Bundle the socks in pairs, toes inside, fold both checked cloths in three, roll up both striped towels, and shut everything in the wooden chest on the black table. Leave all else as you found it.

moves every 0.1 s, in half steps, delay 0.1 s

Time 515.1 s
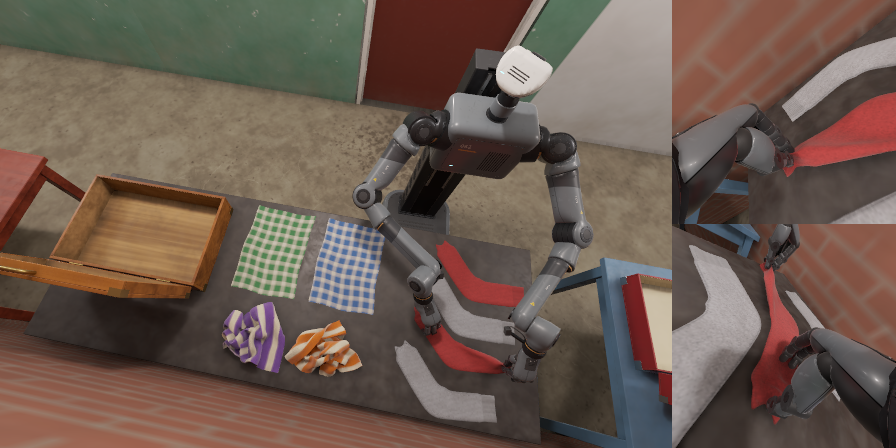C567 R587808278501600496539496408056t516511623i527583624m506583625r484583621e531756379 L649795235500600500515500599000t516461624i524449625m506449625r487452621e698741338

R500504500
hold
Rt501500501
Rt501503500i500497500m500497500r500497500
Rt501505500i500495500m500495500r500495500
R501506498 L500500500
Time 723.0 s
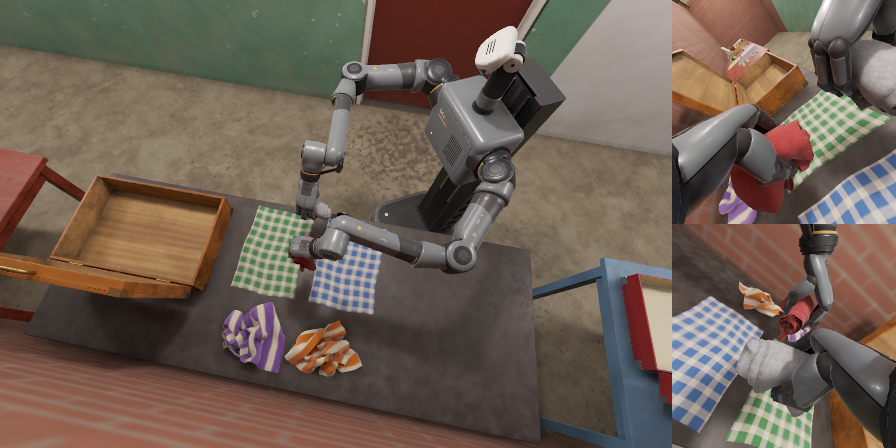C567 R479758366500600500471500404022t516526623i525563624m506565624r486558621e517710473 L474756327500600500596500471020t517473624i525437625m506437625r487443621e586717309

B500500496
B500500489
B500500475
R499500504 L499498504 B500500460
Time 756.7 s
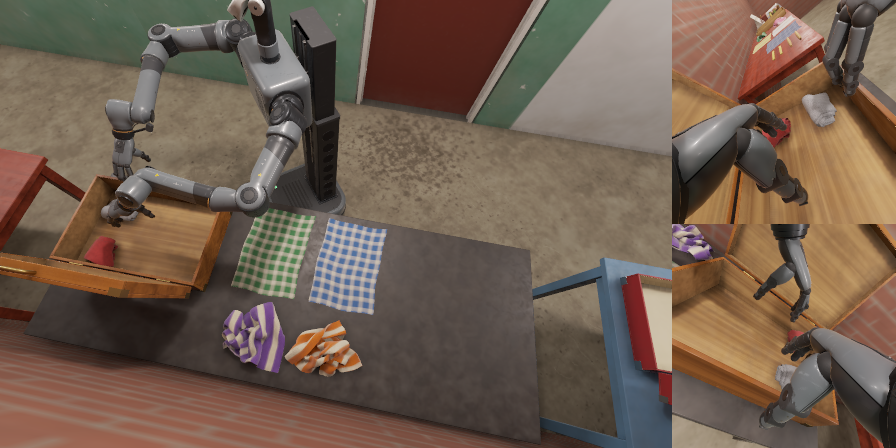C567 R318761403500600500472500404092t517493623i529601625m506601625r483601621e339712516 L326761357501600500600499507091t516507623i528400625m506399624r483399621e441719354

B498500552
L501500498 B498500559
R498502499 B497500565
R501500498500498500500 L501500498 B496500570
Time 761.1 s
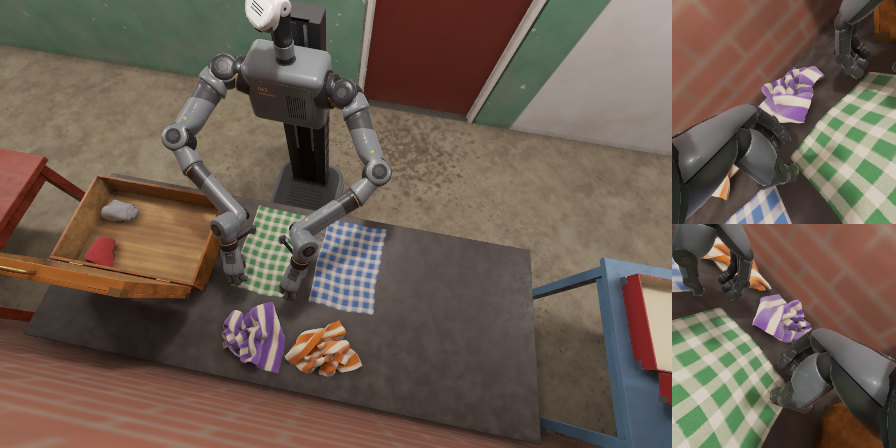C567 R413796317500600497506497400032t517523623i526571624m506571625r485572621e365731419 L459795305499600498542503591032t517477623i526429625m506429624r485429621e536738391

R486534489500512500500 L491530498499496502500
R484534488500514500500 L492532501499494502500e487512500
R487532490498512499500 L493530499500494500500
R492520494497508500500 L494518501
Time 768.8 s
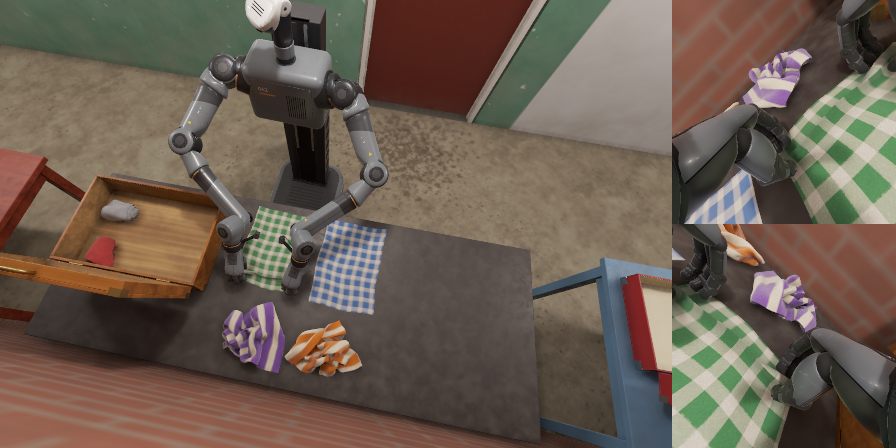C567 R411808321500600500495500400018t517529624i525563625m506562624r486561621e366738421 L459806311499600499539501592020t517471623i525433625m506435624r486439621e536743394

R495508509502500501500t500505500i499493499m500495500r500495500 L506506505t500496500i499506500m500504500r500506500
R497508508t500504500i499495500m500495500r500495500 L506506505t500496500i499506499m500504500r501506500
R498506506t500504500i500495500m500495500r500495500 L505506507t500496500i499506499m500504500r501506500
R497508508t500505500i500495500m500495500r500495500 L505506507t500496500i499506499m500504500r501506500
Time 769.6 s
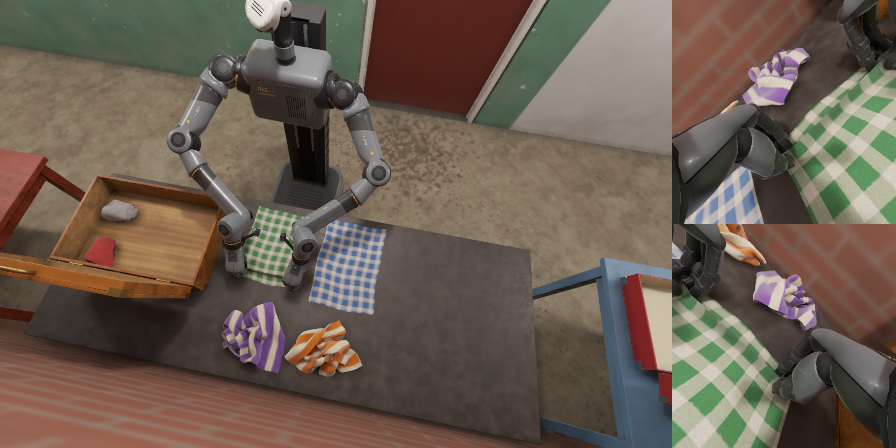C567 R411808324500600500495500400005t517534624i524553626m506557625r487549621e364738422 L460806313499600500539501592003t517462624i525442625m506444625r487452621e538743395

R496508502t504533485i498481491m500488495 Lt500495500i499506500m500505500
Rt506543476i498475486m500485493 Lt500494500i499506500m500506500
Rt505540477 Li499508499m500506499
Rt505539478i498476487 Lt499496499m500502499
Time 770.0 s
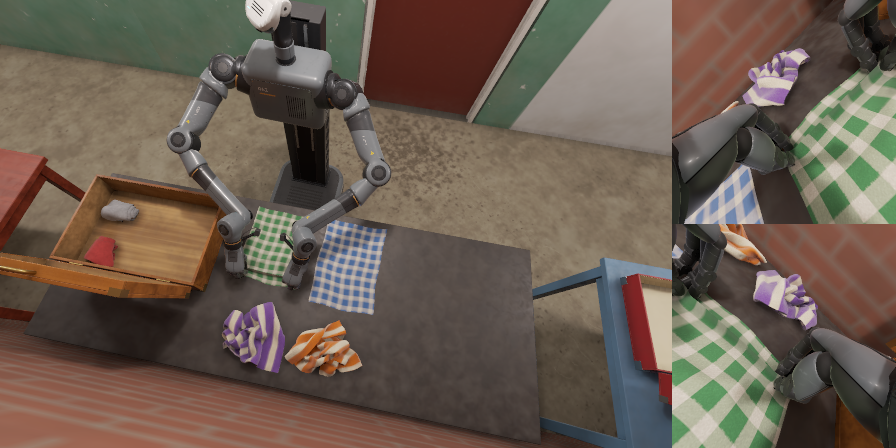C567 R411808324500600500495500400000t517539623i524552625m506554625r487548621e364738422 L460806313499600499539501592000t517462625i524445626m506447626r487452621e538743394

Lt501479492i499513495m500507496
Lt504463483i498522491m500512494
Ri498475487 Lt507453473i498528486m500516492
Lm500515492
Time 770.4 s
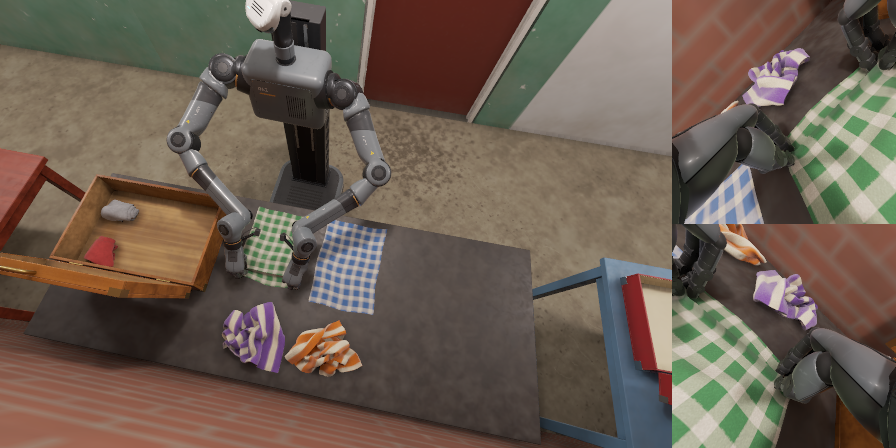C567 R411808324500600500495500400000t517539623i524552625m506554625r487548621e364738422 L460806314499600500539501592000t517460625i524446626m506449625r487452621e538743394

Lt507455474
hold
Rt505537479i498475487 Lt507457475i498528486m500513493
R496506499t503525488i499486493m500495496r499507501 L504508495t504471485i499517492m500504496r499493501
R495506496t500498499i501511501m500511500r498517501 L502506494t501501497i501495499m500487500r498479502
R495506493t499479501i502524500m500516500r497530501 L503508492t500523499i502480500m500474501r497470501
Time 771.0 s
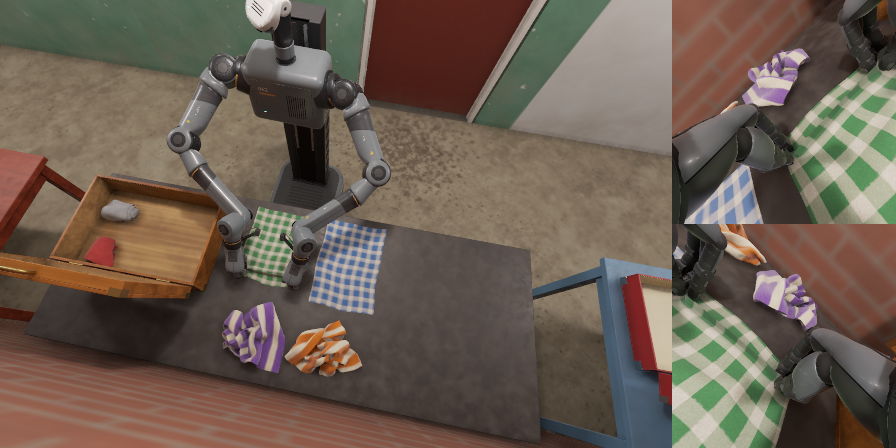C567 R411808324500600500495500400000t517540622i524554625m506557624r487554622e365738422 L460806313499600500539500592000t517459624i524445626m506446625r487445622e537743394

R495506493t499473501i502524499m500522500r498522500 L502508491t500528500i502476499m500478500r498480499
R498506493t499475501i502524498m500517500r499511499 L501506493t500526500i502474498m500480499
R499506492t500489500i502517498r500505499 L497506495t500511500i502481497m500486498r500496498
R498506493t500495500i501507499m500505500r500503499 L497506495i501488498m500489499
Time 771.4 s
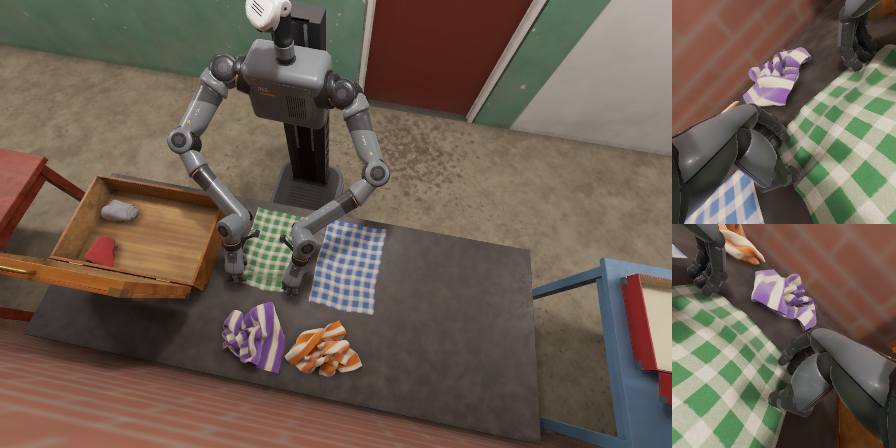C567 R411808322500600500495500400048t517515623i527581623m506577624r485575622e366738421 L460806312500600500539500592048t517484623i527419623m506422623r485425621e536743394

R499506494i500498501m500503501 L497504495i500497500
R499506494i499494502 L498504493i499505502
R499506494t500503500i500499501r500499500 L498504493t501491500i500505502m500499501
R498506493t501510499i500498500m500499500r500497500 L498504493t501481498i499509501m500504501
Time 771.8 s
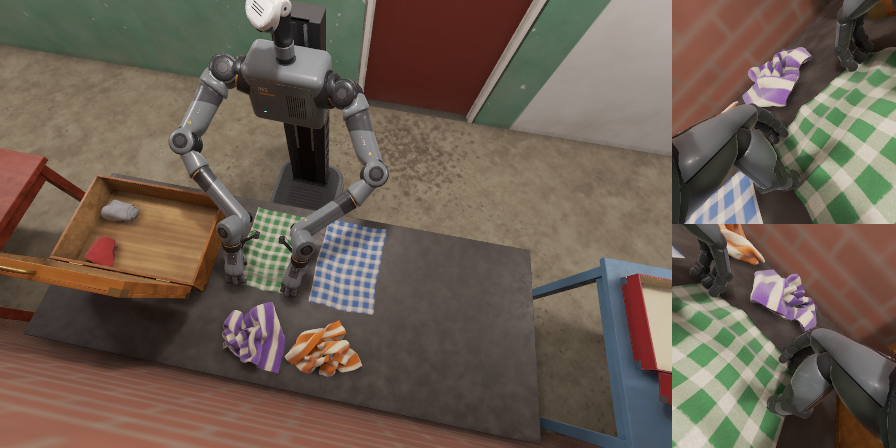C567 R411808321500600500495500400050t516513623i527580625m506579624r485578621e366738421 L459806311500600500539500592052t517485624i527417624m506415623r485422621e535742393

R498506493t501516499i500496500m500497500 L498504493t502471494i499514499m500509500
R498506493t501518497i500493499m500496499 L498504493t502471491i499517498m500510499
R498506493t501512499i500494500m500496500r500498500 L498504493t499515501i500499500m500504500
R499504494t500504500m500497500r500496500 L497504495i501492501m500500501
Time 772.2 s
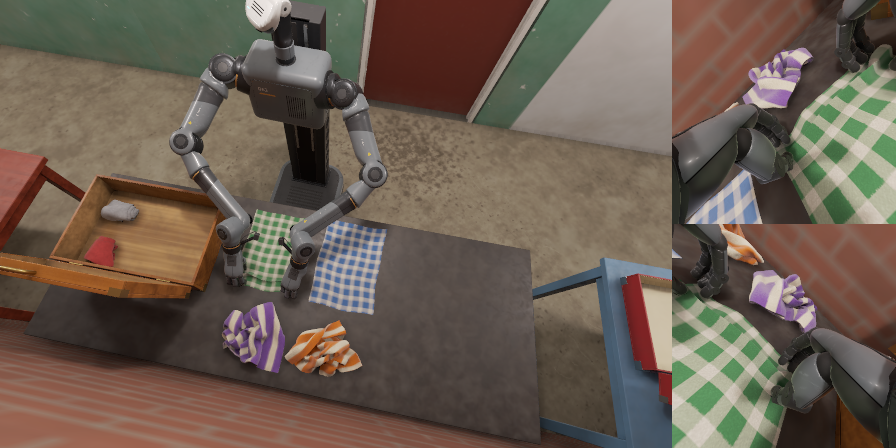C567 R410808320500600500495500400028t518530621i526575624m506575623r485575621e367738420 L459806309500600500539500592014t518459618i526431623m506424623r485422621e534742393

R498504496t499486502i500502501m500502501r500502500 L497502495i501488502
R499504494t499484502i500505501m500505501r500504500 L498504493i501491501m500498501
R499504494i501506501 L499502494t500504501i501494501
R498498496t500492500i500505500 L500496497
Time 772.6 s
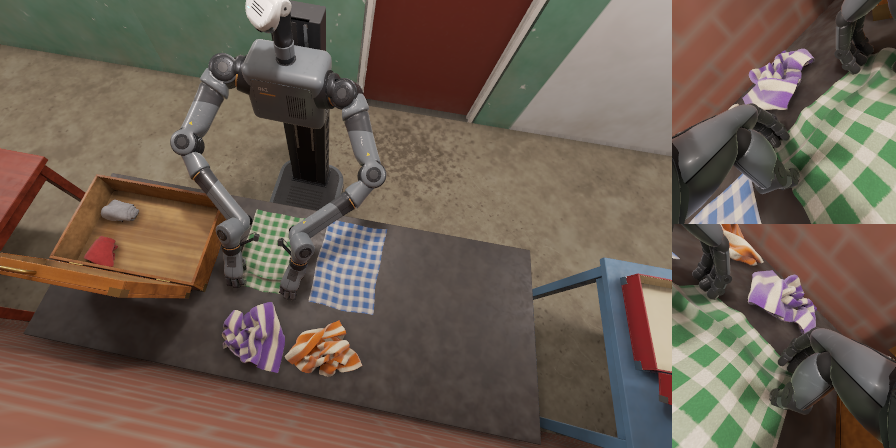C567 R410808319500600500495500400043t517518624i526577625m506577624r485577621e368738419 L458806308500600500539500592047t516485623i527420625m506422625r485422621e533742392

R498490499t500495500i500504500m500502500r500501500 L501490498m500499501
R499484504t500498500i500502500 L500482503t500499500i500500499
R501480511t500501500i500499500m500499500 L503480510i500503499m500500499
R503486510i500498500m500499500 L501486508i500504499m500501499
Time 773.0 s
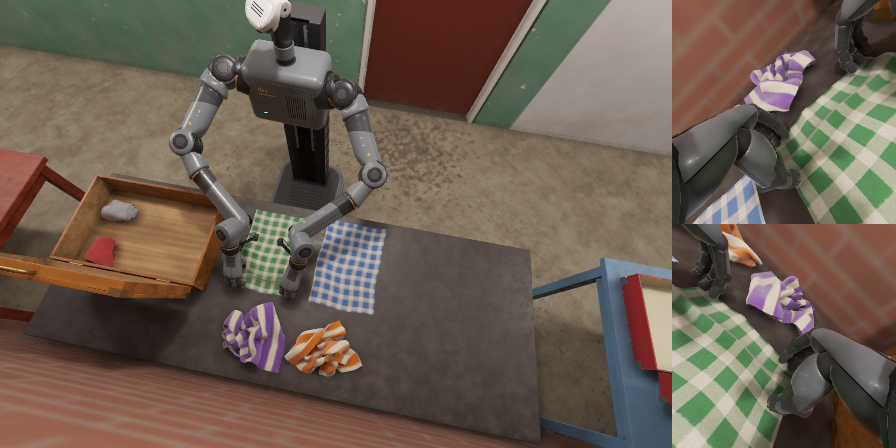C567 R410805319500600500495500400049t517514623i527580625m506579625r485578621e367736420 L458803309500600500539500592048t517485624i527419625m506422625r485422621e535741392

Ri500498500
L500500500i500502500
hold
R500500503 L500500503
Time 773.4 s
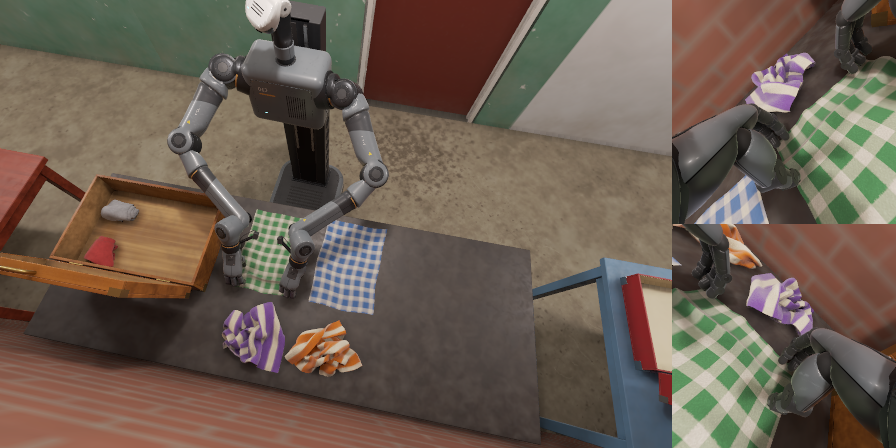C567 R410805320500600500495500400047t517515623i526578625m506578625r485578621e366736420 L458803309500600500539500592046t517484624i526422624m506422624r485422621e535741392

R503492515 L503492515
R503486528 L505486529
R505492532 L507494533
R502502530e482498513 L505504532
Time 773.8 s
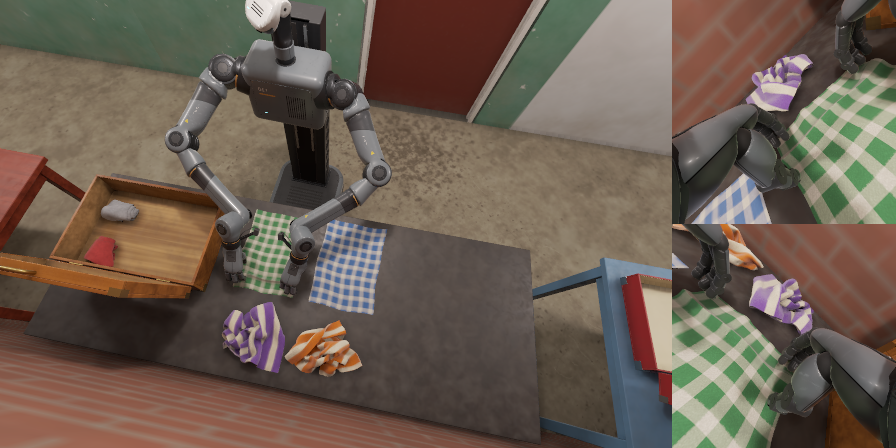C567 R411803324500600500495500400047t517515623i526578625m506578625r485578621e363736423 L459801314500600500539500592045t517484624i526422624m506422624r485422621e539741394

R503510528e484500513 L505510532
R502512527e486502512 L505510529
Re491504508 L503506518
R501500506 L501502506
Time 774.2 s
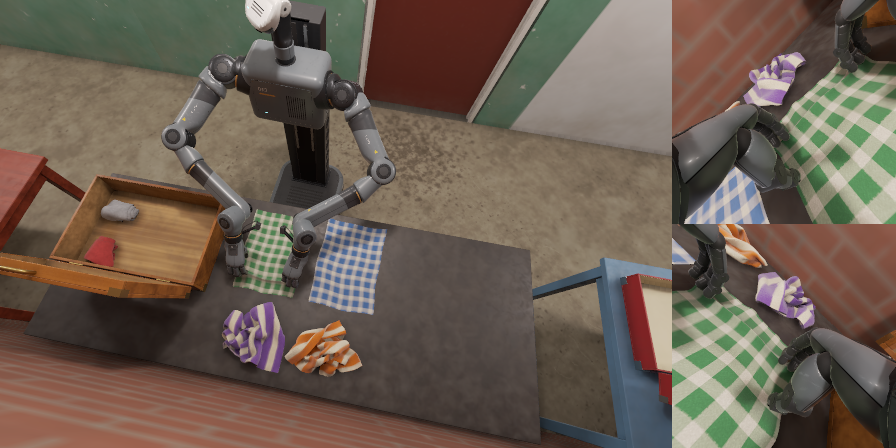C567 R412805330500600500495500400047t517515623i526578625m506578625r485578621e360736425 L460803320500600500539500592045t517484624i526422624m506422624r485422621e542742397

L500500500
hold
R500502500 L500500500
R500508500 L500508500
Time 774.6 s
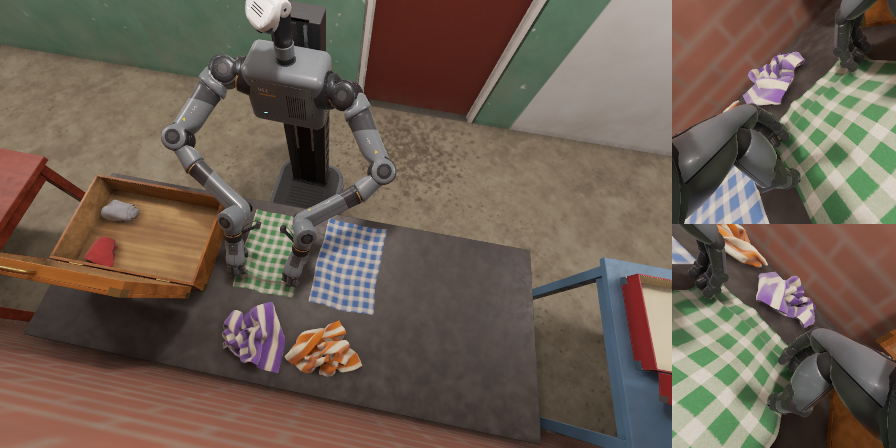C567 R412805330500600500495500400047t517515623i526578625m506578625r485578621e360737425 L460803320500600500539500592045t517484624i526422624m506422624r485422621e542742397

R500516500 L500514500
R500518500 L499520502
R500518500 L499518502
L502512501
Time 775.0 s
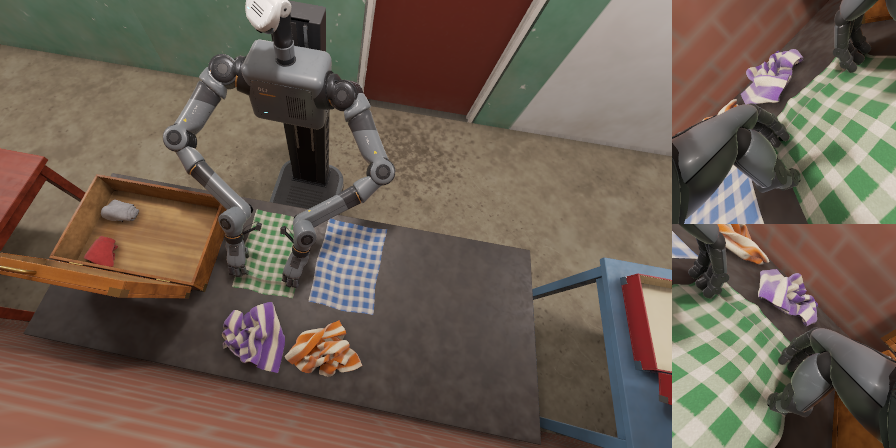C567 R412808329500600500495500400046t517515623i526578625m506578624r485578621e361738425 L460806320500600500539500592045t517484624i526422624m506422624r485422621e541744397

R500506503
hold
hold
R500506503t500504500i499495500m500495500r500495500 L503506502t500495500i500504500m500504500r500505500
R499506504 L503506505
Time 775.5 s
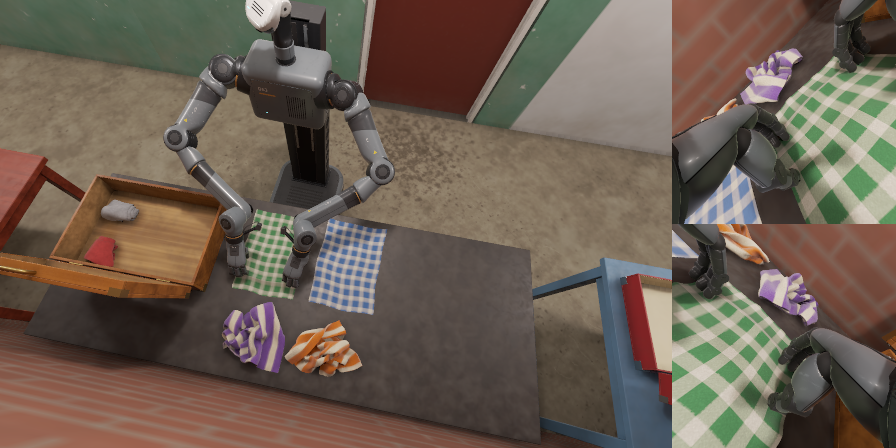C567 R412808330500600500495500400045t517516623i526578625m506577624r485577621e361738425 L460806320500600500539500592044t516484624i526423624m506423624r485423621e542744397

R499506507t500504500i499495500r500495500 L503506505i500505500m500504500
R499506507t500504500i499494500m500495500r500495500 L503506505t500496500i500504500m500504500r500505500
R499506507t500504500i499494500m500495500r500495500 L503506505t501496500i500504500m500504500
R499506507i499494499r500495500 L503506505t501496500i500504500m500504500r500504500
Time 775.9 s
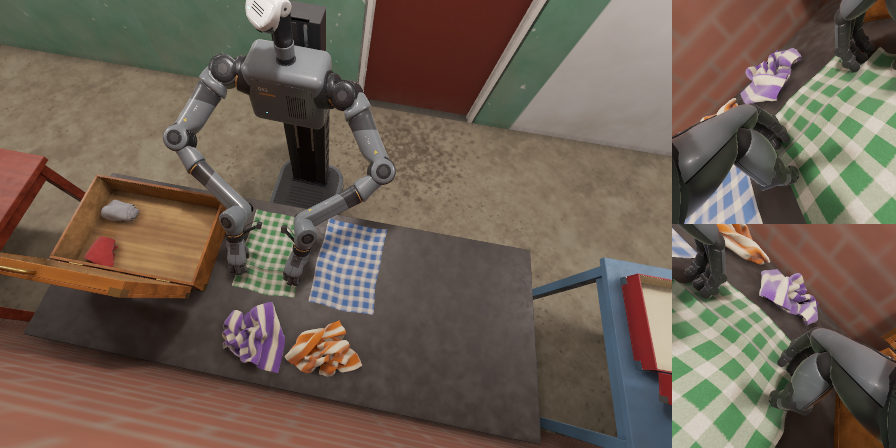C567 R412808331500600500495500400034t516521623i526572625m506571624r485570621e360739426 L460806322500600500539500592034t516479624i526428625m506428624r485430621e543744398

R498506506t501503500i499493499m500495500r500495500 L505506507t501496500i500504500m500504500r500504500
R498506506t501503500m500495500r500495500 L505506507t500496500i500504500m500504500r500504500e506494499
R499506507t500503500i500496500r500495500 L503506505t500496500i500505500m500504500r500504500
R499506507t500503500i500497500m500495500r500495500 L503506505t500496500m500504500r500504500
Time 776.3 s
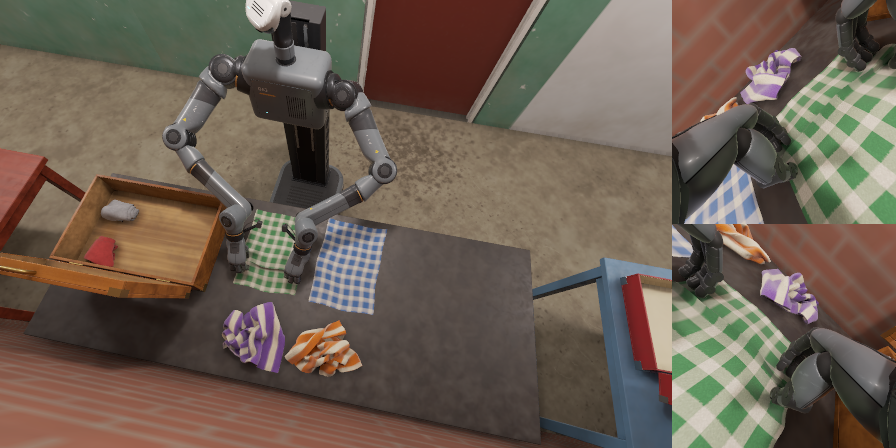C567 R412808332500600500495500400023t517526623i525565624m506565624r486564621e359739427 L461806323500600500539500592025t516474623i525431625m506433624r486434621e544743398

R499506507t500503500i500497500m500496500r500495500 L505506507t500496500i500505500m500504500r500504500
R499506507t500503500i500496500m500496500r500495500 L505506507t500496500i500505500m500504500r500504500
R499504507m500496500r500495500 L505506507t500496500i500505500m500504500r500504500
R498504509t500503500i500496500m500496500r500495500 L505506507t500496500i499506500m500504500r500504500
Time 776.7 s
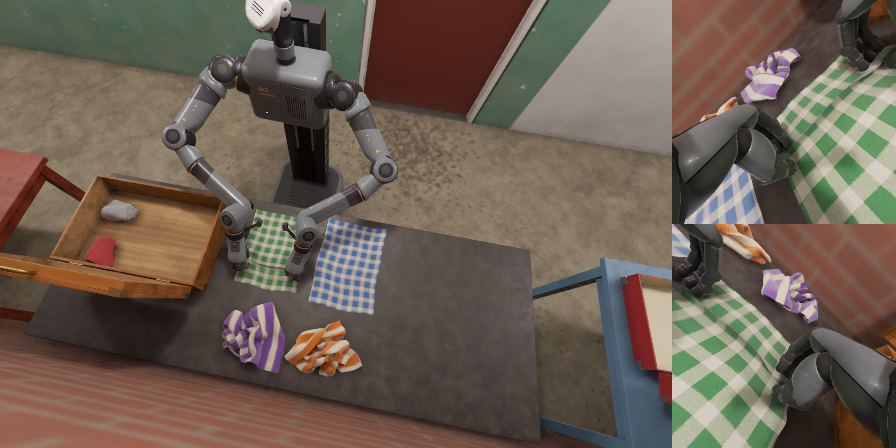C567 R412808334500600500495500400015t517530623i525561624m506561624r486558621e358739427 L461806324499600500539501592016t516469623i525436625m506438624r486439621e545743399

R497504508i500496500m500496500r500495500 L506506505t501496500i499506499m500504500r500504500
R497504508t500503500i500496500m500496500r500495500 L506506505t501496500i499507499m500504500r500504500
R497504508t500503501i500496500m500495500r500495500 L505506507t500496500i499506499m500504500r500505500
R498506506i500496500r500494500 L505506507t500496500i500505500m500505500r500505500
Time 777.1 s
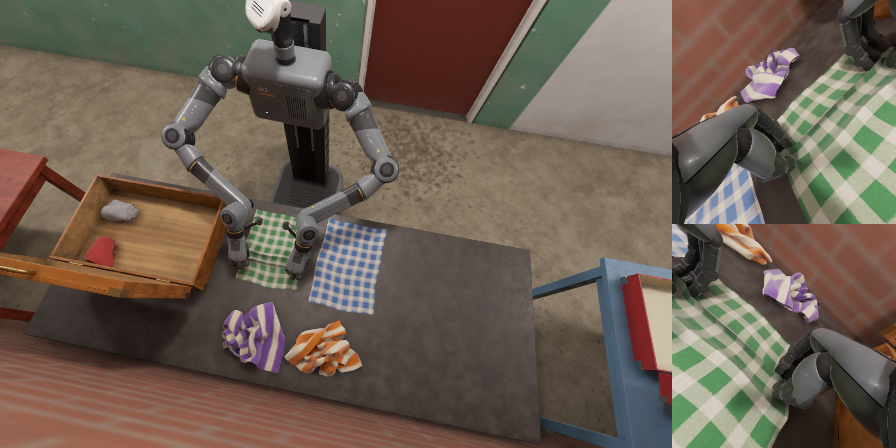C567 R412808335500600500495500400009t517532623i524557625m506557624r487553621e358739428 L462806325499600500539501592006t517465623i524442624m506442624r487444621e546743399

R496506505t500504500i500495500m500495500 Lt500496500i500504500m500505500r500505500
Rt500506500i500495500m500495500 Lt500496500i500505500m500505500r500505500
Rt500506500i499494500m500495500 Lt500495500i499506500m500505500r500505500
Rt500506500i499494499m500500499 Lt500494500i499506500m500506500r500504500
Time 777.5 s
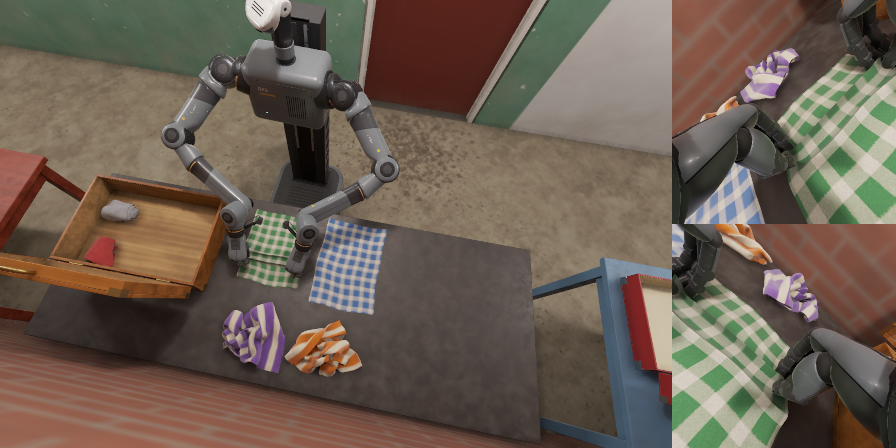C567 R412808335500600500495500400003t517534625i524554625m506554625r487548621e357739428 L462806326499600500539501592001t517463624i524445626m506445625r487450621e546743399

Rt500511497i499493498m500496498r500499500 Lt500497499i499508498m500501499
Rt502527489i499484493m500490495 Lt502480493i499513495m500507496
Rt505540479i498476488m500485493 Lt505464484i498521491m500512494
Rt506542476i498474487m500485493 Lt507453474i498526486m500516492
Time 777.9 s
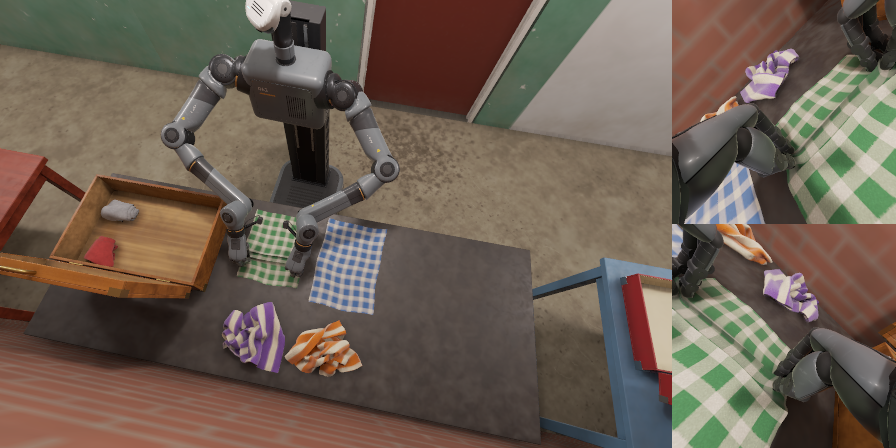C567 R413808336500600500495500400000t518538624i524552625m506552624r487547621e357739428 L462806326499600500539501592000t516464625i524449625m506448624r487452621e546743399

R494508501 Lm500514493
hold
Rt505541476i498474486m500487493
hold
R494508501 L507506498
R496500502 L506498499
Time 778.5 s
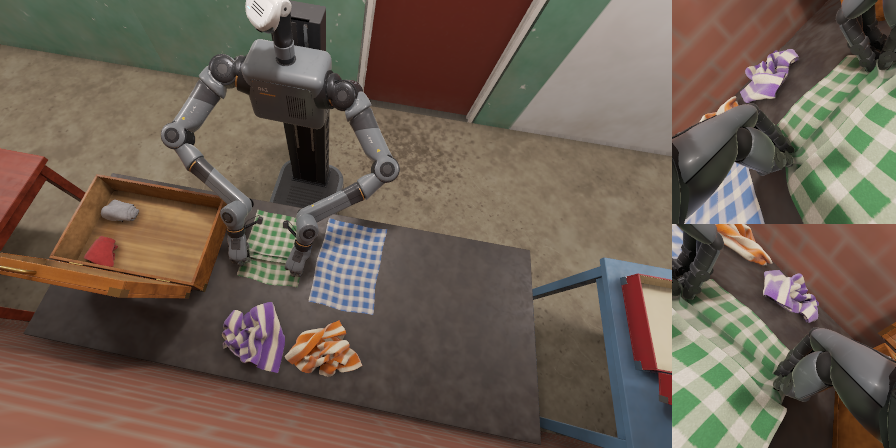C567 R413808336500600500495500400000t518538624i524551625m506551625r487547621e358739428 L462806326499600500539501592000t515461624i524448625m506449625r487452621e546743399

R496490505502500501500 L504490501501498498500
R496480505t506541476m500487493 L503482500
R496476505500498500500 L502478501
R498474503e490480500 L502476501498498499500
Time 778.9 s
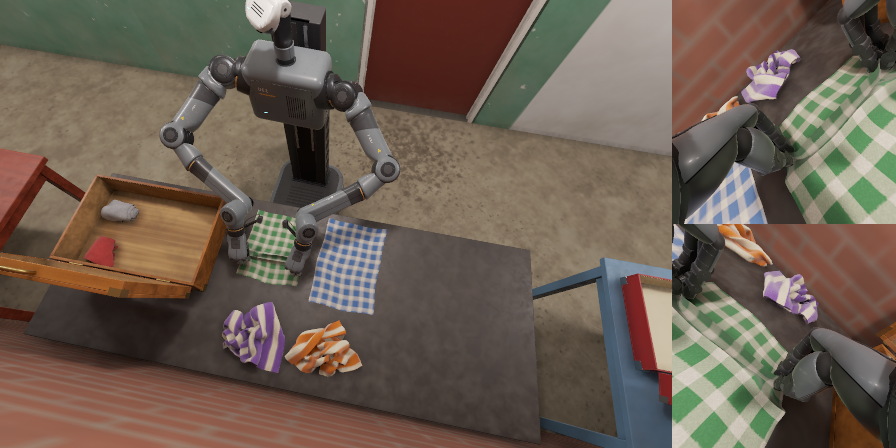C567 R413805336500600500496500400000t517539624i524551625m506550625r487547621e356737429 L461803326499600500538500592000t515461624i524448625m506449625r487452621e546742399

R498470503499498502500 L502472501
R499452504 L502454504500498500500
R498434506 L502434504
R499422507 L502422504
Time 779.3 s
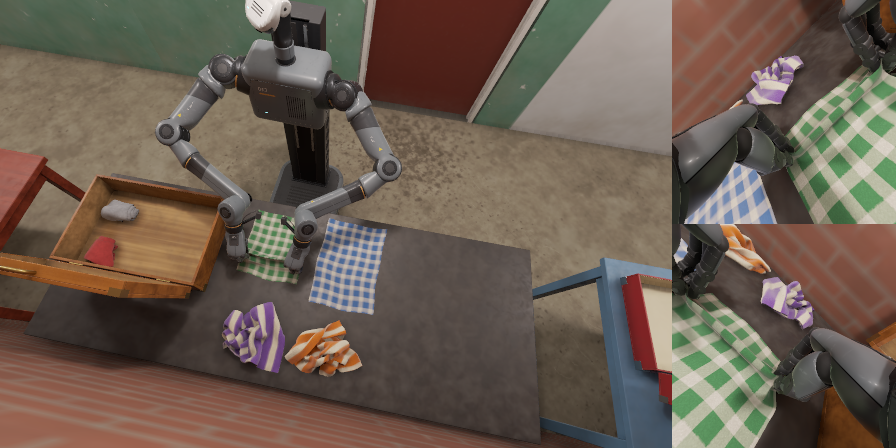C567 R413797337500600499497499400000t517539624i524551625m506550625r487547621e353732429 L461795327499600500537500593000t515461624i524448625m506449625r487452621e548739398

R499422507 L503420505
R501422506e487458497 L503422505
R501426506 L502422504
R501424506 L502424504e506462489
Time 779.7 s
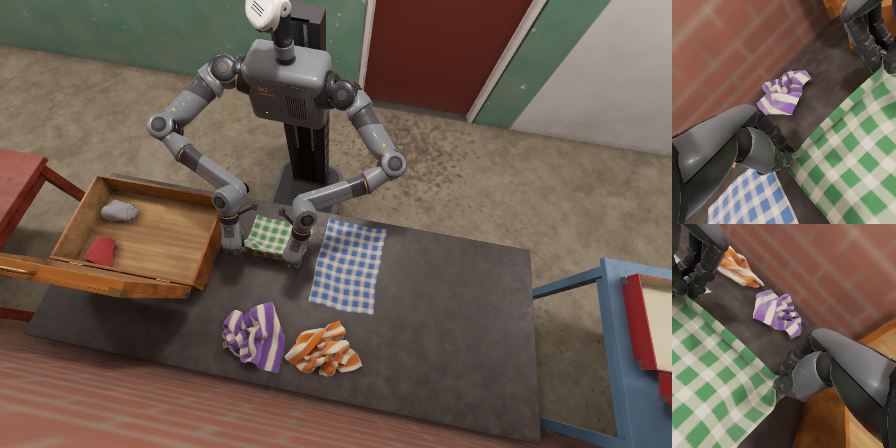C567 R413780338500600499497499400000t517539624i524551625m506550625r487547621e350724429 L462779328499600500537500593000t515461624i524448625m506449625r487452621e550732397

R499424507 L502422507e507460491
R499422507 L503422505
R499424507 L502422504
R501424506 L502422504
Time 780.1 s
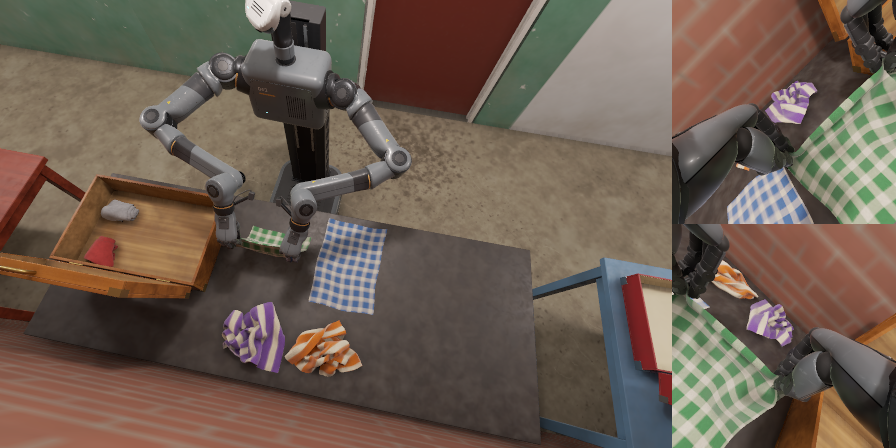C567 R413764339500600499497499400000t517539624i524551625m506550625r487547621e349717428 L462762329499600500537500593000t515461624i524448625m506449625r487452621e552725395

R499422504e497460498 L502422504
R501422506e499456494 L503422505
R498424506502498501500 L501422506e495468491
R490434503502496501500 L494432508500496500500e487468487
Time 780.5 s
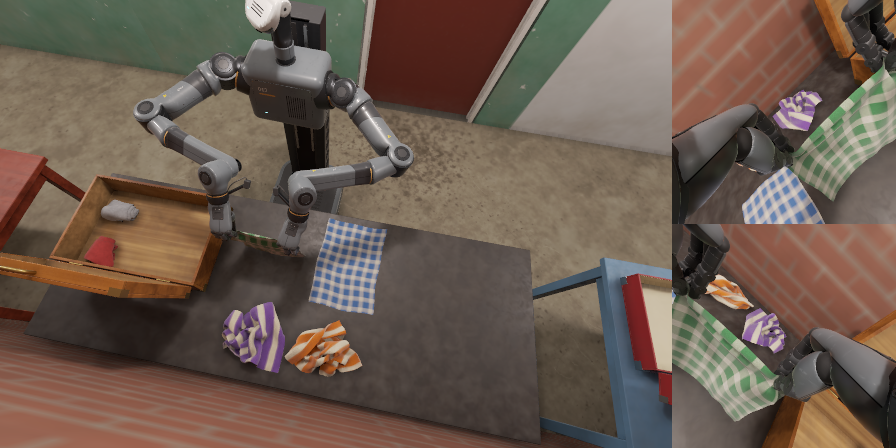C567 R414747341500600500496500400000t517539624i524551625m506550625r487547621e348709428 L462746331500600500537500593000t515461624i524448625m506449625r487452621e551718393

R481438498500492500500 L485438509500492500500e480472484
R477446497500492500500e495484506 L480446509501492498500e478476483
R475446493500492500500 L478444508500492500500e474478482
R477446494500492500500 L480444509500492500500e475476483
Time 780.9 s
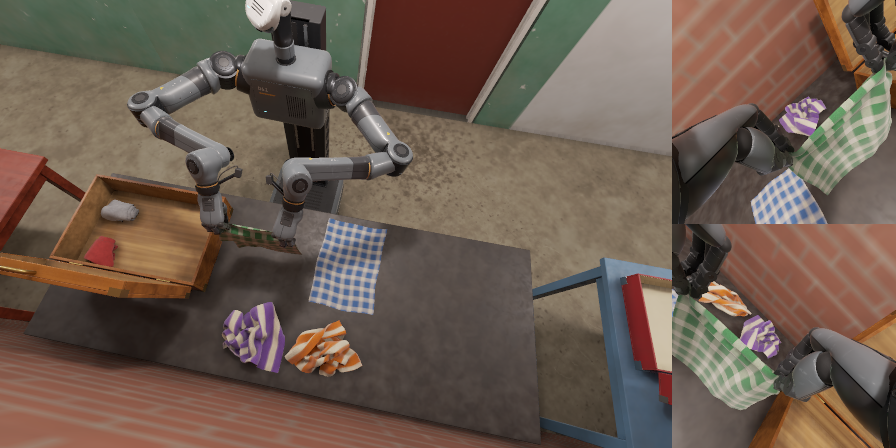C567 R410734340500600500502500400000t517539624i524551625m506550625r487547621e347704429 L459733332500600500532500595000t515461624i524448625m506449625r487452621e547713390

R478442495500490500500e498480506 L481442511500492500500e470474484
R477444497502490501500e500472503 L483442509500492500500
R477442494500492500500 L481442511500492500500
R478448495500492500500 L481446511501492498500
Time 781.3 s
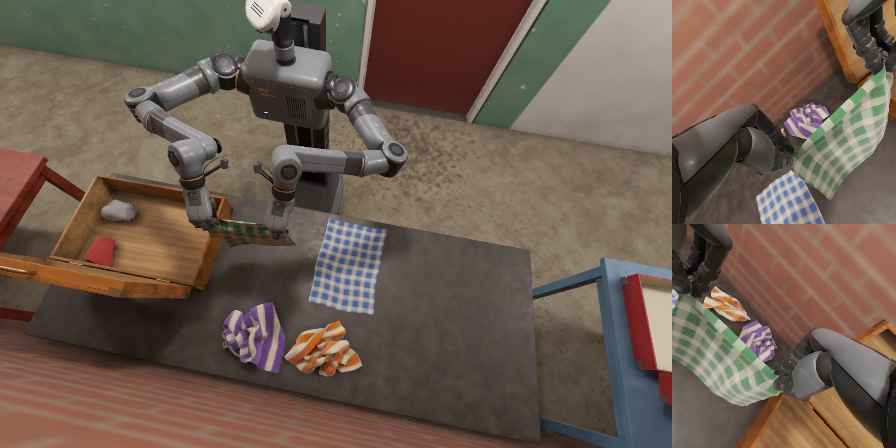C567 R405722339500600500508500400000t517539624i524551625m506550625r487547621e347699430 L455721334499600500526500596000t515461624i524448625m506449625r487452621e541708387

R475446496500490500500 L478446511498490499500
R467462494500486500500 L468464518498486499500
R457478494500484500500 L457480525500482500500
R451488494500480500500 L450486527500480500500
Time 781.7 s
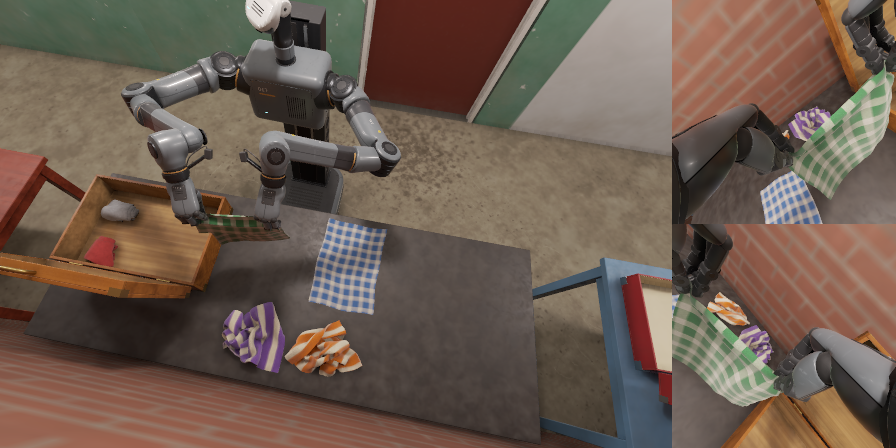C567 R400713338500600500517500401000t517539624i524551625m506550625r487547621e346697432 L449711338500600500517500598000t515460624i524448625m506449625r487452621e532703383

R452490493500480500500 L449488529500480500500e450470489
R454490494500480500500 L449488529500482500500e458452495
R455488495499480502500 L452488528500482500500e456448498
R455488495499480502500 L452488528500480500500e452452500
